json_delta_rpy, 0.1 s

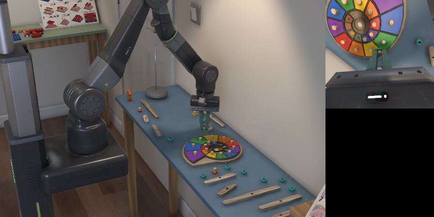R 528 -10 80, 0 1 -100, -86 52 0, 11. Base. Camera -278 -1510 981, 35 83 -44, 92 -39 -2

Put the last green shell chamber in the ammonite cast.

{"arm": {"position": {"x": 8.3, "y": -12.9, "z": -2.8}, "rotation": {"roll": -0.3, "pitch": 0.5, "yaw": 9.4}, "grip": 0.00}}
